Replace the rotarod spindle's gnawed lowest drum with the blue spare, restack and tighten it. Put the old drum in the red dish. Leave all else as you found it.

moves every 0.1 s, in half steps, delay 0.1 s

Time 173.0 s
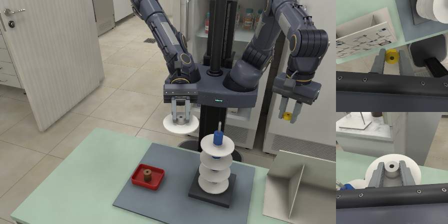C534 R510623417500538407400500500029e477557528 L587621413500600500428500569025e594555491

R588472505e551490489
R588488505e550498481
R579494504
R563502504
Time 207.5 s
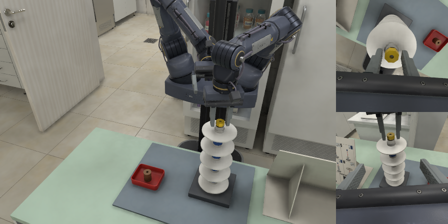C534 R538623458502538407400500498110e489547541 L539632421500600500401500486037e594569476

L499496503500390500500
L501496502499390498500
L501498502499390498500
L501500502500390500500
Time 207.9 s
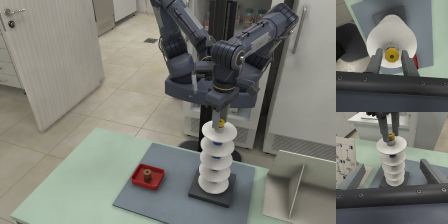C534 R538623458502538407400500498110e489547541 L539631421500600500441500419037e592567479

L501498502500390500500
L501498502500390500500
L500498504500390500500
L501500504500390500500
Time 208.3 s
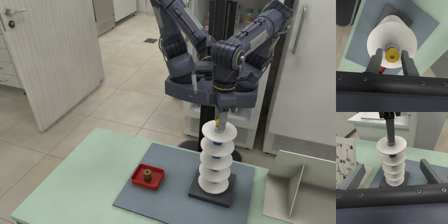C534 R538623458502538407400500498110e489547541 L539631421500600500519500402037e588565481

L501498502500388500500e489496504
L501498502500390500500
L499498503500392500500
L499500503500392500500
